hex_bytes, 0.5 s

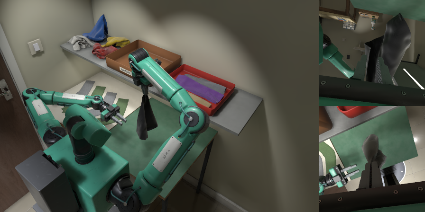R -47 738 951, 12 99 11, 65 1 -76, 2. L -181 984 983, 78 17 -60, 60 0 80, 22. Base. Camera 1960, 2 66 75, 100 -3 0

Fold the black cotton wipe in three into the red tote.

800800800800800800FFF7DA82D8CF8827E081ECBE800800800
